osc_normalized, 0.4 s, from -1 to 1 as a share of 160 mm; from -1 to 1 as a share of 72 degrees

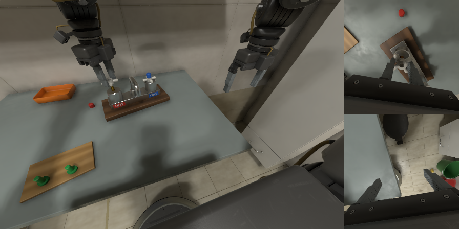R 399 -376 118, 0 0 -100, 0 -100 0, 110. L 559 75 133, 0 0 -100, 83 -55 0, 33. Base. Head -18 45. Camera 127 -25 342, 67 -22 -71, -31 -95 0

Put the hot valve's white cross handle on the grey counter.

[0.000, 0.000, 0.000, 0.000, 0.000, 0.000, -1.00, -0.227, -0.007, 0.016, 0.000, 0.000, 0.000, 0.66, 0.000, 0.000, 0.000, 0.000, 0.000]
